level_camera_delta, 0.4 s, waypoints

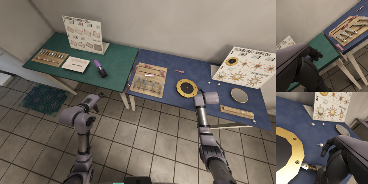R 536 735 269, -6 99 9, 93 3 36, 19, tips 15 23 108, 23 70 110, 5 43 74, -11 40 66, -27 38 59. L -260 615 190, 4 99 13, -26 14 -96, 96, tips 15 12 123, 26 -105 125, 5 -106 125, -11 -40 66, -27 -37 60. Base. Head 0 66. Camera 786, 0 91 41, 100 0 0

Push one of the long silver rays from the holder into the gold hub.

R471481497499473497499t500500500i500500500m500500500r500500500l500500499 L500500500500500500476t500484501i498516501m500516500r500500500l500500500 B500500500
